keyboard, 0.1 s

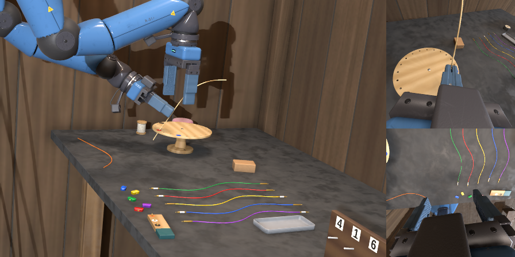R -4 301 1550, 0 100 0, 49 0 -87, 94. L -28 405 1823, 86 47 -21, -24 0 -97, 2. Camera 533, 3 24 97, 99 -11 0

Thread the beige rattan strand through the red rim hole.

L> a2 f3 w1 x2
